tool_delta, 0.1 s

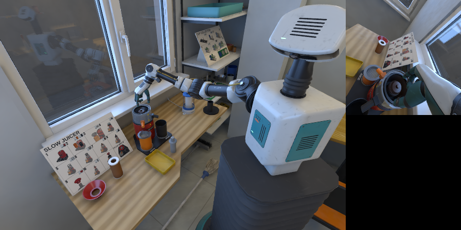R -225 595 1009, -1 100 -1, -85 -1 -53, 44, tips 14 10 127, 16 87 128, 5 50 100, -10 40 66, -21 39 60. Base. Camera 884, -3 57 82, 100 5 0

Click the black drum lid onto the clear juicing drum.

R500500500500500500552t501478497i507518497m501551526r500500500l499500499 B500500500
